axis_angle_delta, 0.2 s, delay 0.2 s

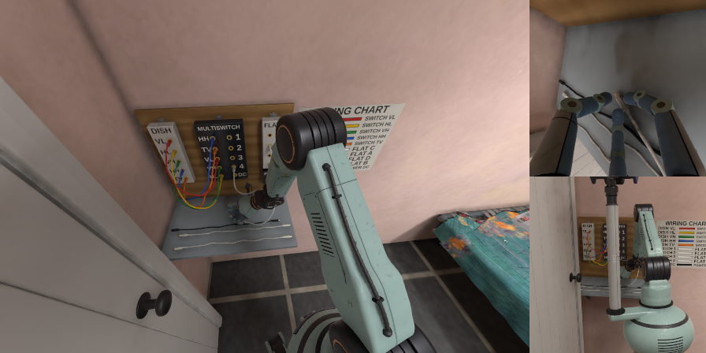R 528 104 871, 43 54 -72, -44 -57 -69, 20, tips 0 -18 146, 16 9 147, -16 9 146. Base. Head -25 43. Camera 47 175 1544, 66 -31 -69, -42 -91 0

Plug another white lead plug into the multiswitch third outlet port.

position: -0.7 0.2 -0.9; rotation: 0.08 0.17 -0.98 2.5; gripper: 0.9; thumb: 0.0 0.2 -0.1; index: -0.4 -0.3 -0.2; middle: 0.3 -0.3 -0.2
base: 0.0 0.0 0.0
